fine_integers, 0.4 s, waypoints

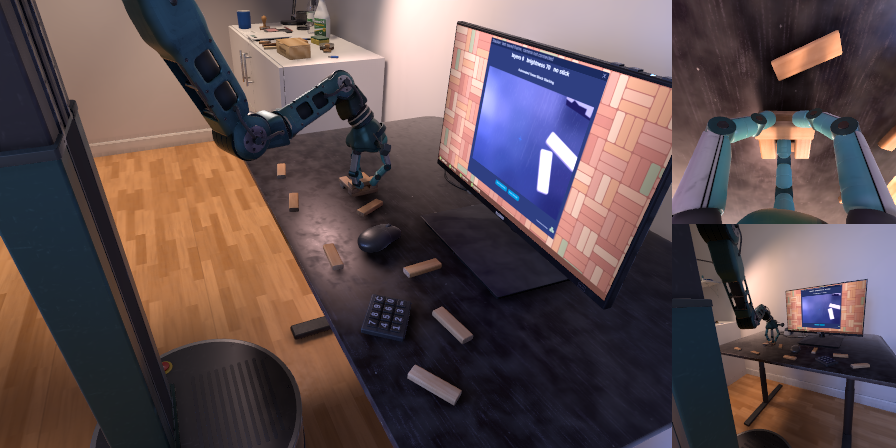R 511 127 780, 1 0 -100, -89 46 -1, 29, tips 0 -20 151, 18 10 150, -24 14 152. Base. Camera 82 -748 1282, 31 78 -55, 93 -37 0
51060,12657,78013,-16366,26748,-38,2881,0,-2033,15117,1783,1030,15038,-2356,1360,15233,0,0,0

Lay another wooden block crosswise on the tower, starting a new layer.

51055,12658,78014,-16367,26750,-37,3738,0,-2634,15169,2315,1277,15094,-2796,1612,15248,-4,0,1
